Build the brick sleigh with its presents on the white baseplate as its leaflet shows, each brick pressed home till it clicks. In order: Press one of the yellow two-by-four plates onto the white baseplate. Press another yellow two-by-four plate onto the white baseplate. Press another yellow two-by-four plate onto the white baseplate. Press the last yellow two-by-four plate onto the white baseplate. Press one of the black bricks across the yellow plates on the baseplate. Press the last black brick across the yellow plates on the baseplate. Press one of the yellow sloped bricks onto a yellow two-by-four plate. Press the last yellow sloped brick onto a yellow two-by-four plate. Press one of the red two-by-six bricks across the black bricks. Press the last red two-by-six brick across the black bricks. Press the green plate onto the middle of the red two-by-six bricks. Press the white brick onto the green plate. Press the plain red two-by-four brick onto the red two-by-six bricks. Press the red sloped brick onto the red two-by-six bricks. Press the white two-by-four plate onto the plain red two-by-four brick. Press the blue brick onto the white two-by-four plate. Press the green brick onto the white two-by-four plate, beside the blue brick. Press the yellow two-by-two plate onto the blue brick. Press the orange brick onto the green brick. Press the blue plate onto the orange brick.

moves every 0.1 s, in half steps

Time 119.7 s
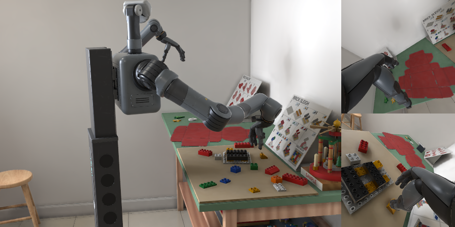C512 R600638714499600499475500597046t517516623i526578624m506578624r487540566e544583633 L503544838499600500404499472096t517513622i529394623m506393625r482393621e416555816

R529518489500534500500
R525518490500530500500
R519516493499524499500
R514512496499516499500
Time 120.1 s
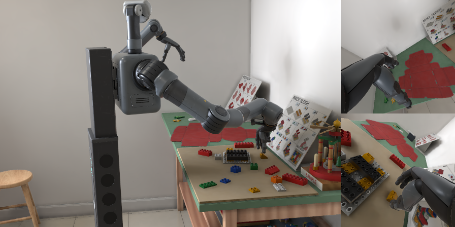C512 R605642713499600499496501600046t517516623i526578624m506578624r487540566e543585632 L503544838499600500404499472096t517513622i529394623m506393625r482393621e416555816

R508506497501510499500
hold
hold
R500500500
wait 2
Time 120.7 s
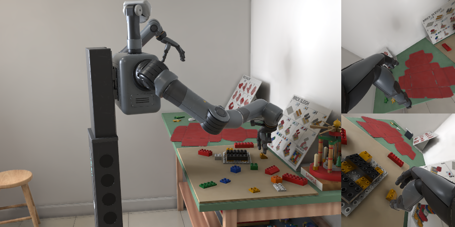C512 R606642712500600500499500600046t517516623i526578624m506578624r487540566e542586632 L503544838499600500404499472096t517513622i529394623m506393625r482393621e416555816

R500506497500502500500
R500514497499504501500
R500522497
R500528500t500503500i500498500m500498500
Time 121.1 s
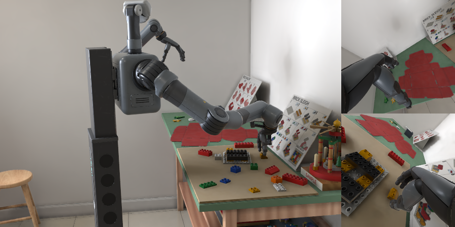C512 R606645712499600499501501600046t517516623i526578624m506578624r487540566e542586632 L503544838499600500404499472096t517513622i529394623m506393625r482393621e416555816

R500526500t500505500i500496500m500495500
R500518500t500505500i500496500
Rt500504500i500496500m500495500
Rt500504500i500496500m500495500
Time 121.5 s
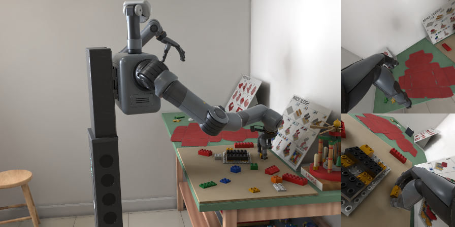C512 R606649712499600499501501600036t517521623i526574624m506573624r487540566e541587633 L503544838499600500404499472096t517513622i529394623m506393625r482393621e416555816

Ri500496500m500495500
Rt500504500i500496500m500495500
Rt500504500i500496500m500495500
Rt500499500i500496500m500501500
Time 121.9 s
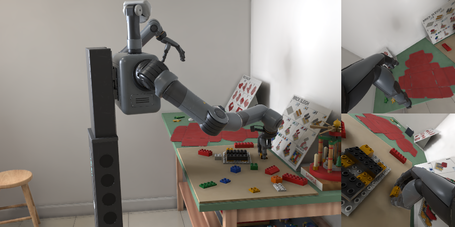C512 R606649712499600499501501600029t517523624i526569624m506568625r487540566e541587633 L503544838499600500404499472096t517513622i529394623m506393625r482393621e416555816

Rt500507499i500498500m500496499
Rt502524493i499491497m500489495r500500498
Rt504538485i499484494m500482492r500500497
R496494502500506500500t505540482i498481493m500480491r500500497
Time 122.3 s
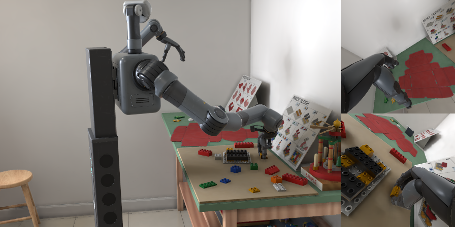C512 R606649712499600499501501600025t516526623i525568624m506567624r487540564e541587633 L503544838499600500404499472096t517513622i529394623m506393625r482393621e416555816

R495486503500512500500t505540483i498480494m500479491r500500497
R490474505499522499500r500500497
R486462506500532500500r500500497
R484456509501534499500r500500497e484502467
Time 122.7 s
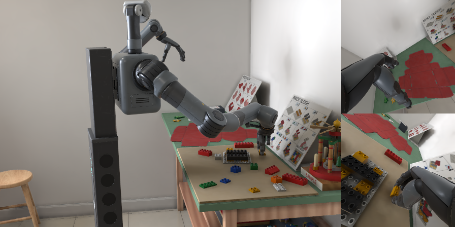C512 R604643713499600499517501599025t516526623i525567624m506567624r487540561e539589629 L503544838499600500404499472096t517513622i529394623m506393625r482393621e416555816

R484456509501536499500
R482468511500536500500r500501498
R484480509500536500500
R484490509501536501500
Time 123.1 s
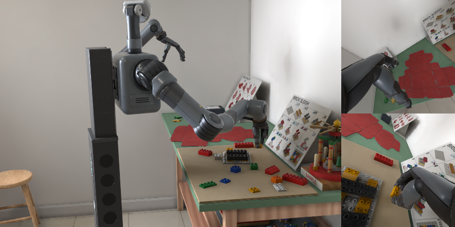C512 R600636715500600499543501590025t516526623i525567624m506567624r487541558e535591624 L503544838499600500404499472096t517513622i529394623m506393625r482393621e416555816

R484496509501536501500r500501499
R484500509500536500500
R484500509500536500500
R484502509500536500500
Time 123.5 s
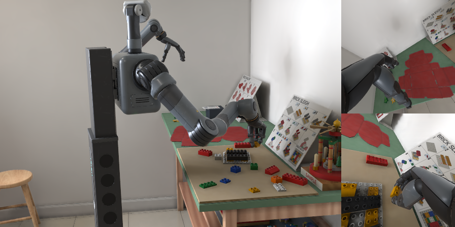C512 R597635717500600500566500575025t516526623i525567624m506567624r487542557e530596626 L503544838499600500404499472096t517513622i529394623m506393625r482393621e416555816

R482502511500536500500
R484500509500534500500
R484500509500536500500
R484500509500536500500
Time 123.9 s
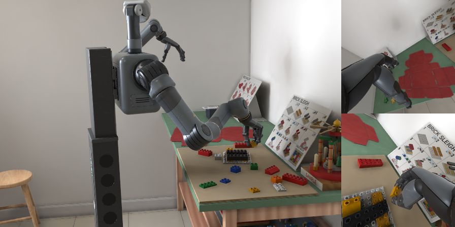C512 R593635720500600500586500552025t516526623i525567624m506567624r487542557e524602632 L503544838499600500404499472096t517513622i529394623m506393625r482393621e416555816

R482500511500536500500
R482502511499536501500
R484502509499534501500t507540482i498480493r500501499
R484500509499536499500
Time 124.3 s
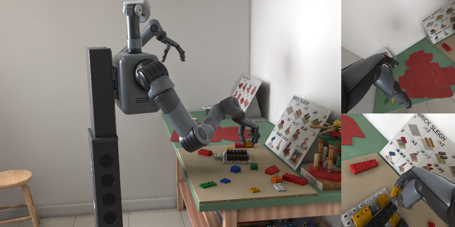C512 R589636722499600500595501530025t516526623i525567624m506567624r486542557e521605637 L503544838499600500404499472096t517513622i529394623m506393625r482393621e416555816

R484500509499536499500
R484500509500534500500
R485502508500532500500e495506530
R488504508499526501500
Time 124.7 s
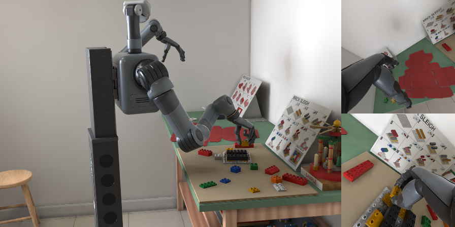C512 R585636724500600500600500501025t517526623i525568624m506567624r486543556e519608646 L503544838499600500404499472096t517513622i529394623m506393625r482393621e416555816

R492504506499520501500
R493508505500514500500
R496514502500508500500
R497510500
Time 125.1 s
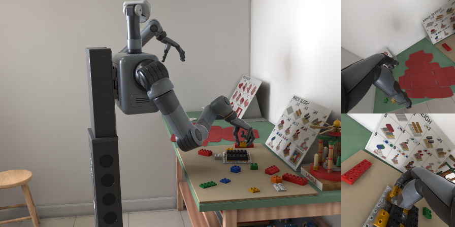C512 R584638725500600500600500492025t517526623i525568624m506567624r486543556e518608648 L503544838499600500404499472096t517513622i529394623m506393625r482393621e416555816

hold
hold
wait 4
R500502500501500499500
R499504499503500497500
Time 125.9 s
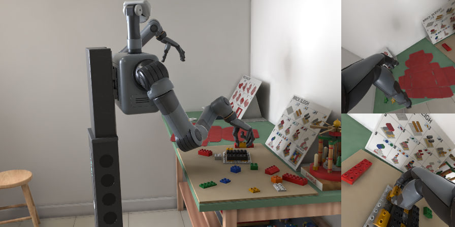C512 R584638725500600500600500492025t517526623i525568624m506567624r486543556e517608648 L503544838499600500404499472096t517513622i529394623m506393625r482393621e416555816

R499512499
R500518500
R500522497
R500522497
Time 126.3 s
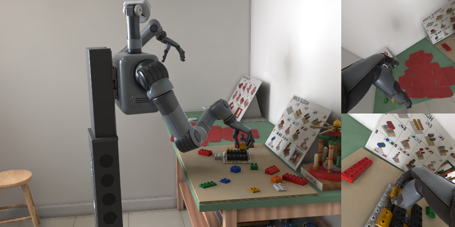C512 R584642725501600501600499492025t517526623i525568624m506567624r486543556e516609647 L503544838499600500404499472096t517513622i529394623m506393625r482393621e416555816

R501516496
R503510497
R504506498
R503504500
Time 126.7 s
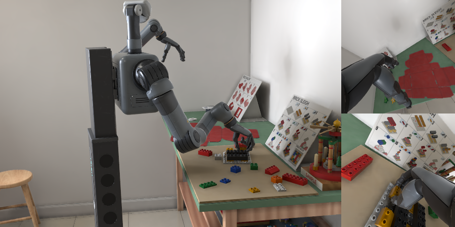C512 R584644724501600501600499492025t517526623i525568624m506567624r486543556e516609647 L503544838499600500404499472096t517513622i529394623m506393625r482393621e416555816

R500504500
R500504500
R500504500
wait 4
R500510500
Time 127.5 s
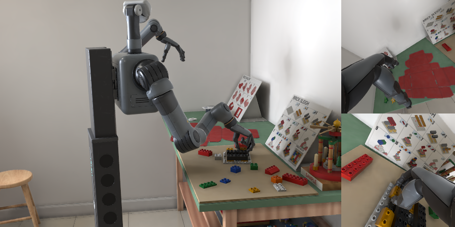C512 R585645724501600501600499492025t517526623i525568624m506567624r486543556e516609647 L503544838499600500404499472096t517513622i529394623m506393625r482393621e416555816

R500516500
R499520499
R499526499
R500532500
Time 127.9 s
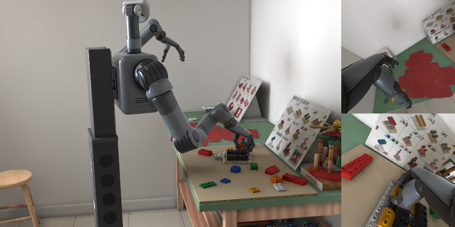C512 R585646724502600502600498492025t517526623i525568624m506567624r486543556e515609647 L503543838499600500404499472096t517513622i529394623m506393625r482393621e416555816

R500534500t505539482
R500536500
hold
R499534499
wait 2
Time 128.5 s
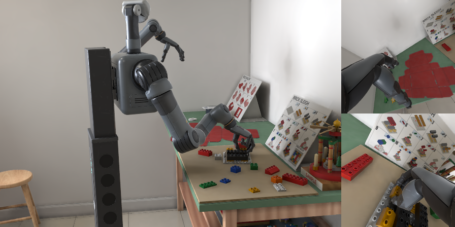C512 R585646724503600502600498492025t516526623i525567624m506567624r486543556e515609647 L503543837500600500404500472096t517513622i529394623m506393625r482393621e416555816

R499524499t502521494i499490498m500490497
R499512499t500501500i500499500m500499500
R499506499t500499500i500501500m500501500
R499500499t500499500i500501500m500501500
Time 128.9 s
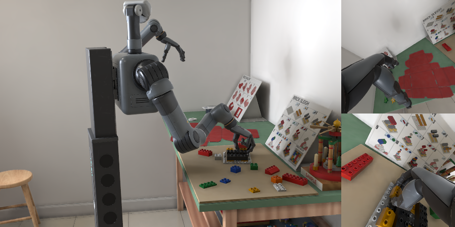C512 R585646724501600501600499492029t516523623i526569625m506569624r486543556e515609647 L503544838499600500404499472096t517513622i529394623m506393625r482393621e416555816

R497498500t500499500i500502500m500502500
Rt500498500i500502500m500502500
R499498499t500492500i501509500m500508500r500498504e505496494 L501500499
Rt500493500i501508500r500497506
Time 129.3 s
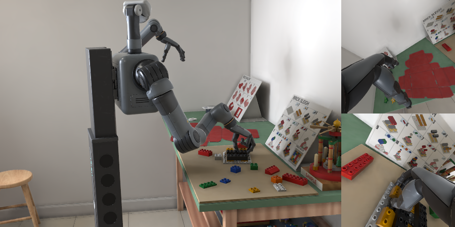C512 R584645724501600501600499492040t516518623i526575625m506574624r487542558e516609647 L503544838499600500404499472096t517513622i529394623m506393625r482393621e416555816

Rt500496500i500504500m500505500r500498507
Rr500499506
Rr500500504
R500490500
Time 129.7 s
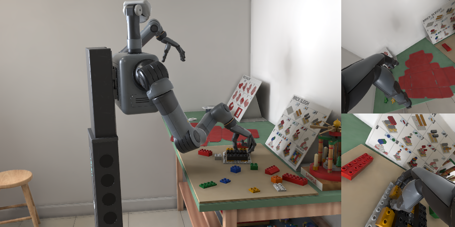C512 R584645724501600501600499492044t516516623i526577625m506577624r487540566e516609646 L504544838499600500404499472096t517513622i529394623m506393625r482393621e416555816

R500478500r500500501 L497500500
R503464497500498500500r500500501
R506458487500496500500t501499501i500501500m500501500
R515468462500492500500
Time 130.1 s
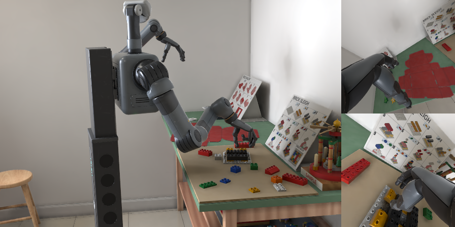C512 R585637722501600501600499495045t517516624i526577625m506578624r487540567e517608646 L503544838499600500404499472096t517513622i529394623m506393625r482393621e416555816

R524484438500484500500
R532494419500478500500
R537498407500476500500e497484414
R540500404500476500500e498478412
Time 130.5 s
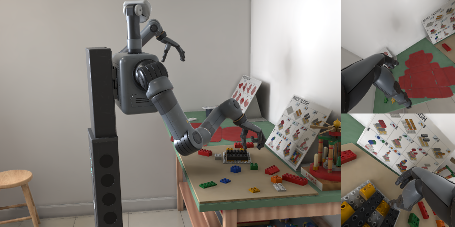C512 R593636704501600501599499511046t517515624i526578625m506578624r487540567e516607631 L503544838499600500404499472096t517513622i529394623m506393625r482393621e416555816

R540500404500476500500e494474417
R537500405500476500500
R537498405500476500500
R539498403499476499500
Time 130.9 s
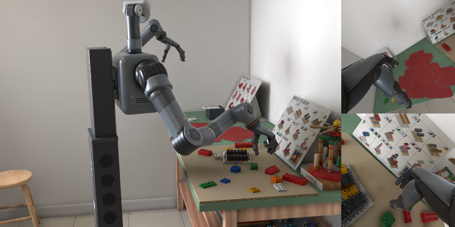C512 R601636683500600501596500529046t517515624i526578625m506578624r487540567e515600613 L503544838499600500404499472096t517513622i529394623m506393625r482393621e416555816

R539500406497476500500
R539500406499476501500
R540500404500476500500
R540502404500476500500
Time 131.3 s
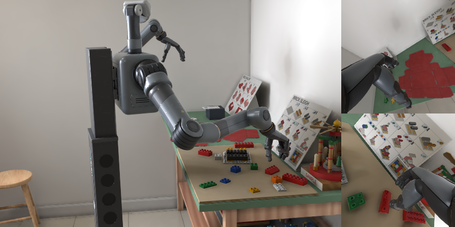C512 R610636662500600500589500546046t517515624i526578625m506578624r487540567e515591601 L503544838499600500404499472096t517513622i529394623m506393625r482393621e416555816

R537506407500476500500
R536512412500476500500
R534518417499478499500
R529520429499482499500
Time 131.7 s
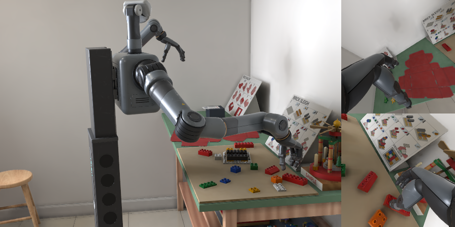C512 R618639643500600500579500561046t517515624i526578625m506578624r487540567e517582595 L503544838499600500404499472096t517513622i529394623m506393625r482393621e416555816

R521518446499486501500
R514512464499490501500
R509508478
R504504490500498500500
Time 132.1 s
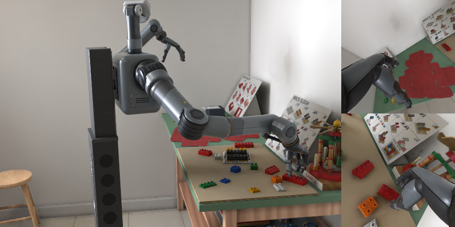C512 R621642636499600499576501566046t517515624i526578625m506578624r487540567e520580595 L503544838499600500404499472096t517513622i529394623m506393625r482393621e416555816

hold
hold
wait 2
R499506499
R497512497
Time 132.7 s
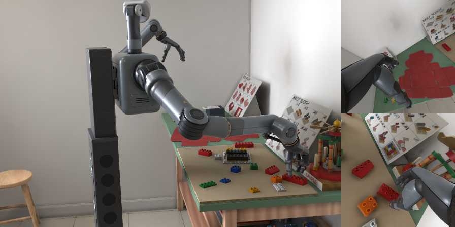C512 R621642636499600500575501566046t517515624i526578625m506578624r487540567e520580596 L503544838499600500404499472096t517513622i529394623m506393625r482393621e416555816

R497522497
R497528500t500503500i500497500m500497500
R499524501t500506500i500495500m500495500
R500516500i500495500m500495500
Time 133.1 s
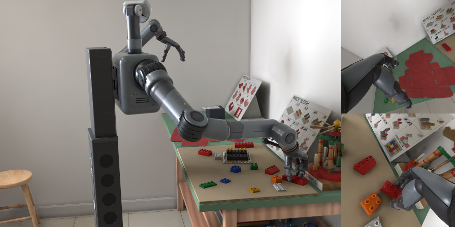C512 R621648636499600500575501566041t517518624i526575625m506575624r487540567e520582597 L503544838499600500404499472096t517513622i529394623m506393625r482393621e416555816

Rt500505500i500495500m500495500
Rt500505500i500495500m500495500
Rt500505500i500495500m500495500
R500500500t500505500i500495500m500495500
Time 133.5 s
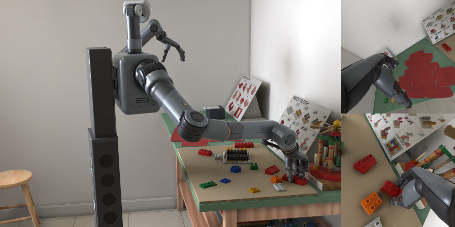C512 R621648636499600500575501566029t517523624i526569625m506569625r487540567e520583597 L503544838499600500404499472096t517513622i529394623m506393625r482393621e416555816

Rt500502499i500499500m500499500
Rt501517495i499493498m500493497r500500499
Rt503533488i499485495m500486494r500500497
Rt505541482i498479493m500481492
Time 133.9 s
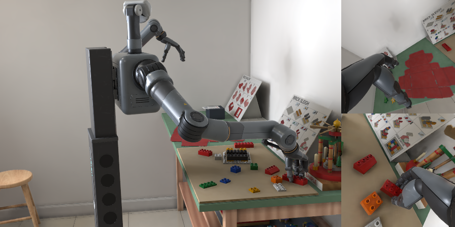C512 R621648636499600500575501566026t517526623i525568625m506568624r487540565e520583597 L503544838499600500404499472096t517513622i529394623m506393625r482393621e416555816

Rm500481492r500500497
R500494500i498478492m500480491r500500497
R500484500r500500497
R499472504500502500500r500500497
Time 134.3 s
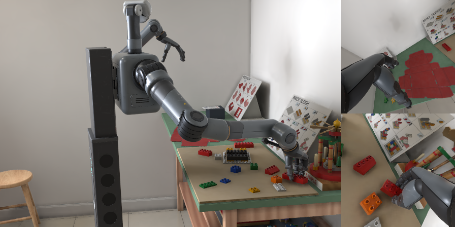C512 R621646636499600499575501566025t516527623i525568625m506568624r487540561e520582597 L503544838499600500404499472096t517513622i529394623m506393625r482393621e416555816

R494460513500504500500
R481454534500512500500r500501497
R466456556500518500500
R456466573500524500500
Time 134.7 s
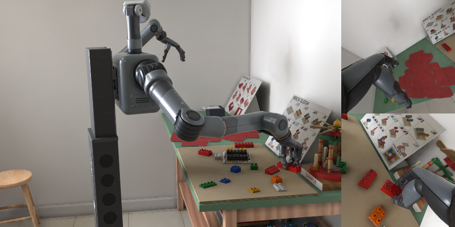C512 R615637645499600499582501557025t516527623i525568625m506568624r487541558e516581594 L503544838499600500404499472096t517513622i529394623m506393625r482393621e416555816

R449478586500528500500r500501499
R448490591500530500500
R451498590500528500500
R450500589500528500500
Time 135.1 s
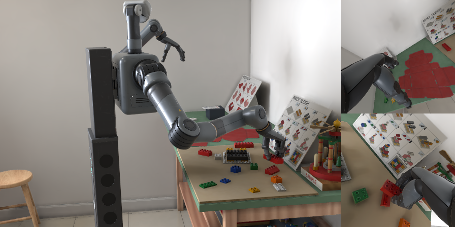C512 R604635664500600499592501538025t516527623i525568625m506568624r487542557e512589598 L503544838499600500404499472096t517513622i529394623m506393625r482393621e416555816

R451500588500530500500
R451500588500530500500
R451500590500530500500
R450502589500528500500
